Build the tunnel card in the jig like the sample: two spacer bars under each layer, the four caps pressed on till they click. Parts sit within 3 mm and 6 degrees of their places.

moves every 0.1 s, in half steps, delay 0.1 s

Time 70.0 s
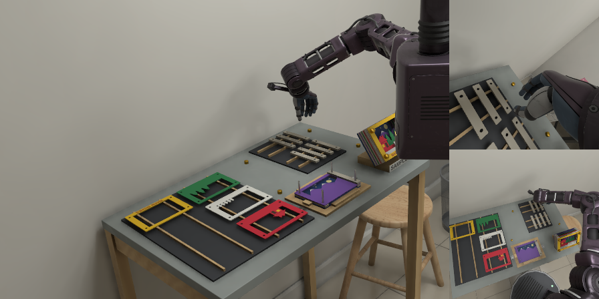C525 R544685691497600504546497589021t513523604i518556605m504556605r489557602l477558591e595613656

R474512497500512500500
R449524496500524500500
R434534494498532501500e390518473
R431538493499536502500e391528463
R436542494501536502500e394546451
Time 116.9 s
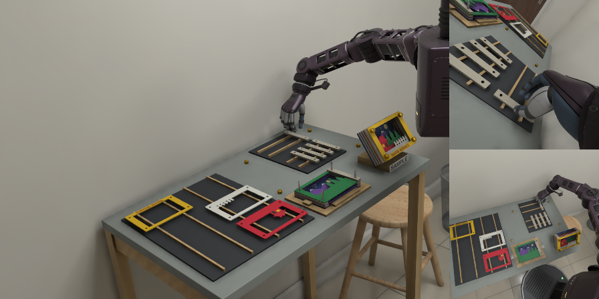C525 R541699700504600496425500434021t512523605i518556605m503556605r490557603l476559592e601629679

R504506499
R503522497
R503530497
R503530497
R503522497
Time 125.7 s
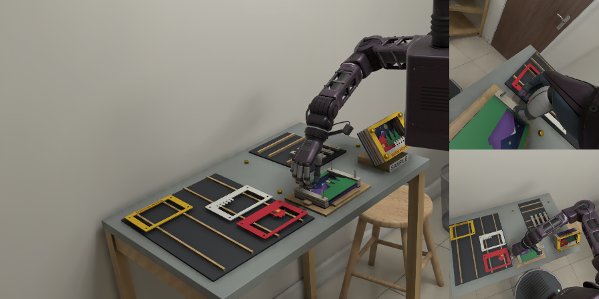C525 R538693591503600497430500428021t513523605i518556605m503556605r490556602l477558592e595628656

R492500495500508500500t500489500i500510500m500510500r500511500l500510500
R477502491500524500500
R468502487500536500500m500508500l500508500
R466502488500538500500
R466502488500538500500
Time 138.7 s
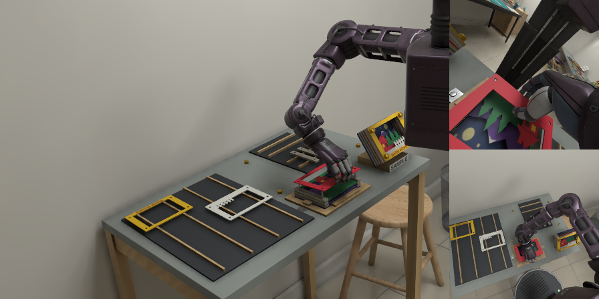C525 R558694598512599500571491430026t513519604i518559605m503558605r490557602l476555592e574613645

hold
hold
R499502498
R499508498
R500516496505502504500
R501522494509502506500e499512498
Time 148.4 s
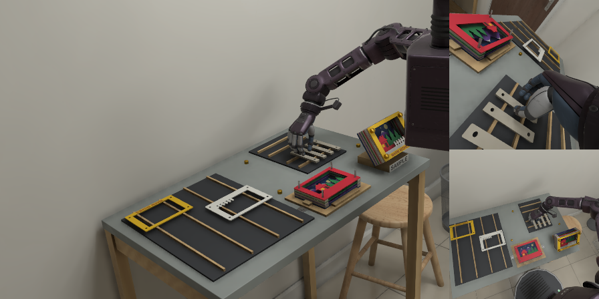C525 R542701658503600496425500434021t513522604i517556605m503556605r489556602l477558592e611623662

R501516497
hold
hold
hold
Rt500505500i500495500m500495500r500495500l500495500
hold
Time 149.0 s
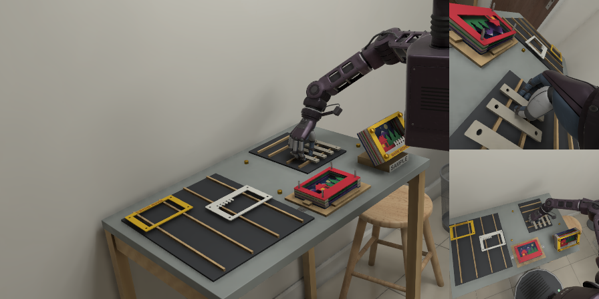C525 R543705658503600496425500434021t513523604i517556605m503556605r489556602l477558592e610626662

Rt500505500i500494500m500495500r500495500l500495500
Ri500494500m500495500r500495500l500494500
Ri500498499m500500499r500495500l500494500
R501500497t500508497i500497498m500500499
Rt501513496i500496498m500500499r500499500
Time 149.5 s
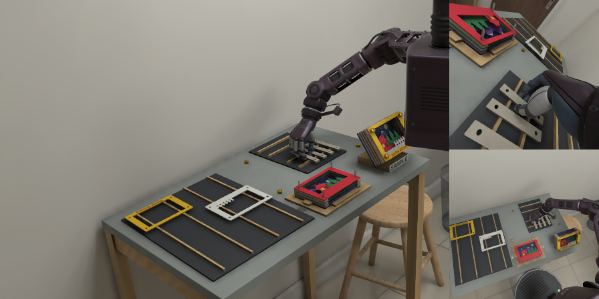C525 R543705658503600496425500434013t513525605i518551606m503551605r489549603l477549592e610626662

Ri500495498m500498499r500498499
R499484491t500510497i500493498
R499458479
R497446454500498500500m500498500
R496452424500496500500
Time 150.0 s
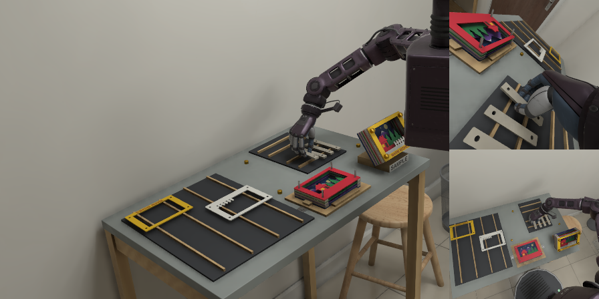C525 R542700655503600496425500434012t514527604i518552605m503551604r489549602l477548592e612623662

R494464402500494500500
R491474391500494500500
R493480390499494498500e469468496
R493484390499494498500e463476495
R493486390498494501500e461490492
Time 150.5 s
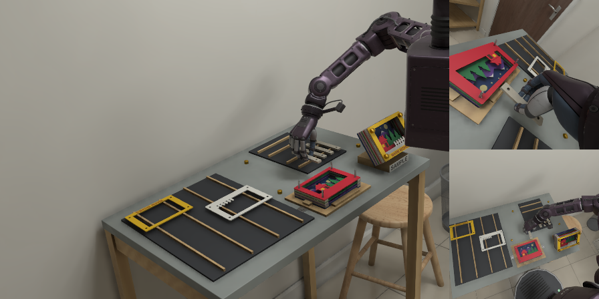C525 R541693629504600497428501430012t513527604i518552605m503551605r489549602l477548592e609614663

R493488390498494501500e457500489
R493490390500494500500e450504485
R492492388500494500500
R493498397
R493508416500496500500
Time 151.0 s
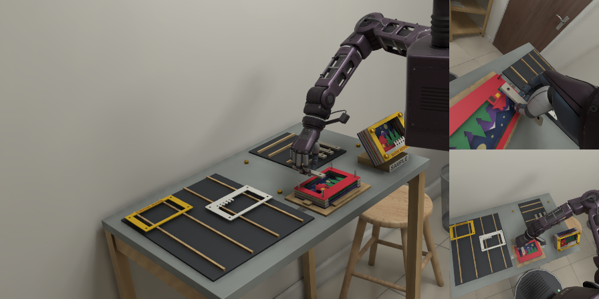C525 R538690601504600497433500426012t513527604i518552605m503551605r489549602l477548592e596613659

R497510444e475530487
R498504475t498510497i499494498m500498499r501498499
hold
hold
R502506499499500503500
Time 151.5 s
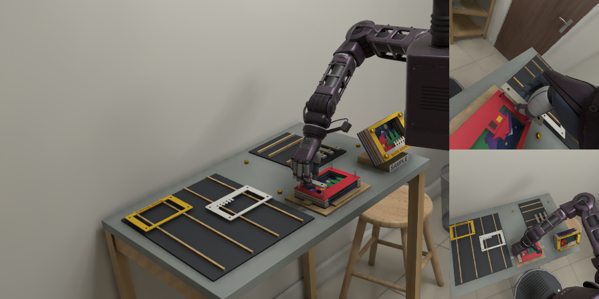C525 R538691591504600497434500425012t513527604i517552605m503551605r490549602l477548592e589617655

R503514498500502504500
R504516500
R502514499
hold
hold
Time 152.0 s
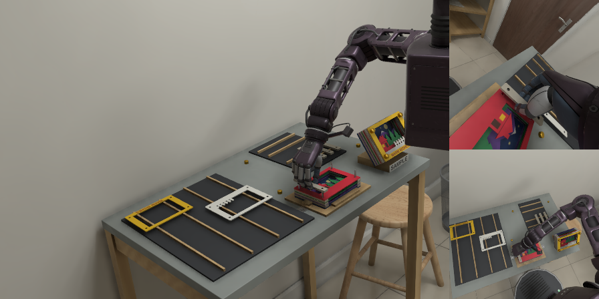C525 R538695592502600497433499426012t513527604i517552605m503551605r490549602l477548592e590620656

hold
R501516497
R501530497
R501524497
hold
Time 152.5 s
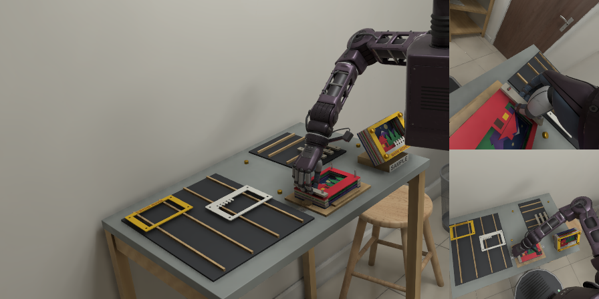C525 R538699591502600497433499426012t513527604i517552605m503551605r490549602l477548592e589623655

hold
hold
Rt500505498i500497499m500499499r500499500
Rt499500500i500499500m500499500r500499500
Rt500498500i500502500m500502500r500502500l500502500
Rt500497500i500504500m500504500r500504500l500504500
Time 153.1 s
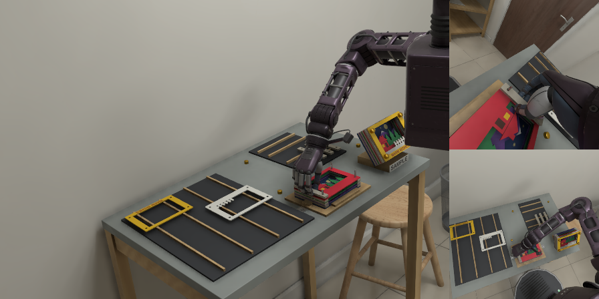C525 R538699591502600497433499426014t513525604i517552605m503551605r489549603l477548592e589623655

Rl500504500
Rt500498500m500503500r500506500l500506500
Rl500507500
Rl500506500
R502484499
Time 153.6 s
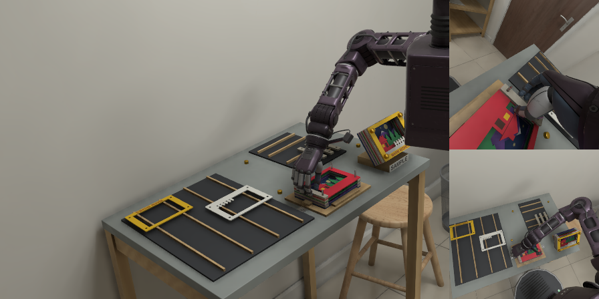C525 R538699591502600497433499426020t513523604i517556605m503555605r489556602l477556592e589623655

R502456503
R505448526
R509464561502502499500
R513484589502504499500e563474528
R515494600499504498500e575498528
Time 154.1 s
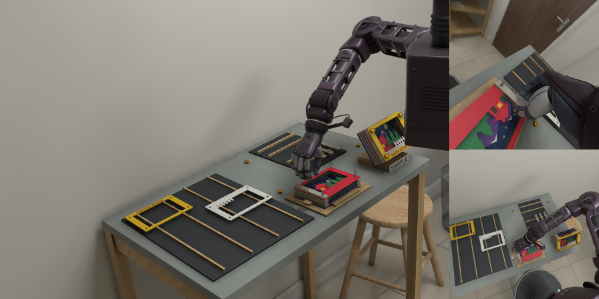C525 R539690600502600498432499426020t513522604i517556605m503556605r489557602l477558592e594615658

R516498602499504498500e575506523
R514500598500504500500
R514502596502506499500
R514504598m500501501
R515506600499504498500
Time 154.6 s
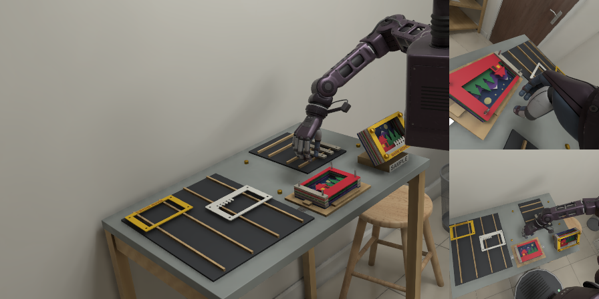C525 R543690627503600497429500430021t513522604i517556605m503556605r489557602l477558592e612617663

R515508600499506498500
R514510598
R514514598502504499500e512510500
R513522589502504499500e499512498
R510532574
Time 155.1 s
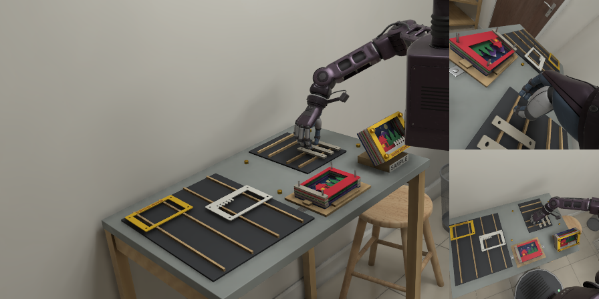C525 R547693654503600496426500433021t513522604i517556605m503557606r489557602l477558592e620621664

R508530549500502500500
R504516521
hold
hold
hold
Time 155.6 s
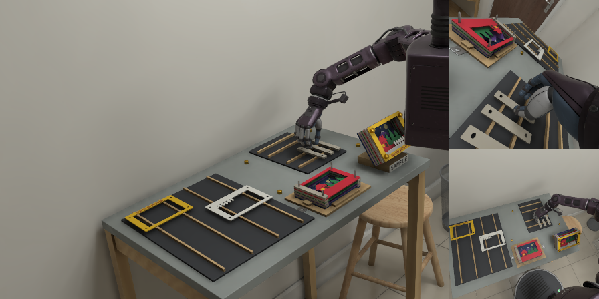C525 R549698663503600495425499434021t513522604i517556605m503557606r489557602l477558592e618625663

R502516499503500501500
R503530501
R503534501
R502530499
R501518497
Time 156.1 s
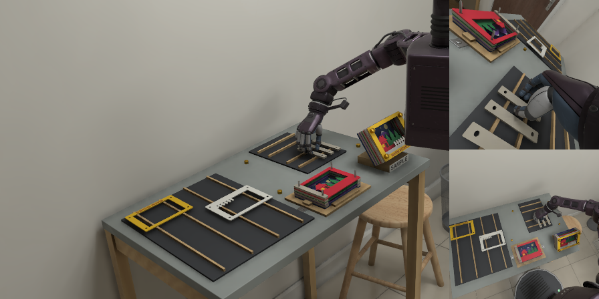C525 R549704663503600496425500434021t513522604i517556605m503557606r489557602l477558592e617628663

hold
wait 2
Rt500505500i500495500m500494500r500494500l500495500
hold
Rt500505500i500495500m500494499r500494500l500494500
Rt500499500i500495500m500494499r500494500l500494500
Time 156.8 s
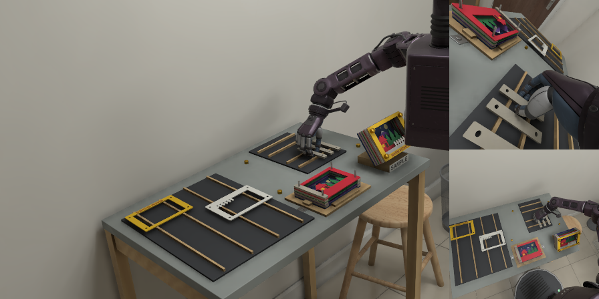C525 R549706663503600496425500434015t513525605i517552605m503552606r489553603l477555592e617629662

Rt500504499i500498499m500498499r500494500l500494500
Rt501509497i500497498
Rt501514496i500497498r500498499
Rm500499499r500498499
R501482494502498499500t499511497i500494498
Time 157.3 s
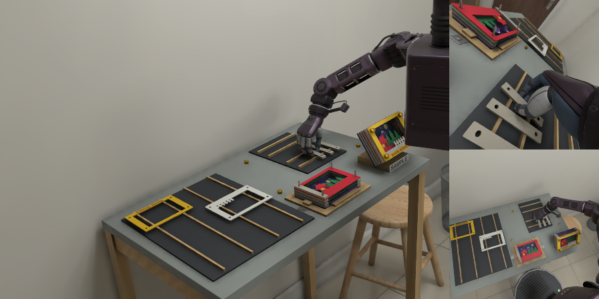C525 R549706663503600496425500434012t514526604i517552605m503550605r489547603l476547592e617629662

R502454489t499510497i500493498m501497499
R508438468500498500500r501497499e530458509
R520440439500496500500t498510497
R528452415500494500500
R531468404498492501500
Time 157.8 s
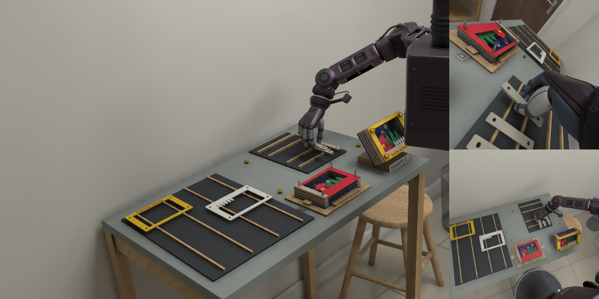C525 R551695657504600497427501432012t514527604i518552605m504550605r489547603l476547592e623622664

R530480399497492499500
R531486397499494498500
R531492397499494498500e510486501
R532496398498494501500e503488501
R528502408498494501500m500499500
